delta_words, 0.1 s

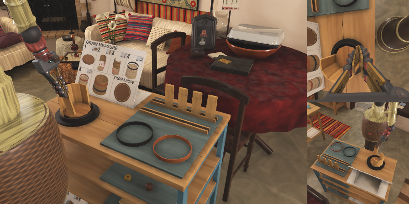R -400 582 1061, 31 95 0, -51 16 -85, 9. Base. Camera 766, -1 51 86, 100 1 0

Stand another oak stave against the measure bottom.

R left 35 down 12 away 7 tipaway 1 close 9 B500500500
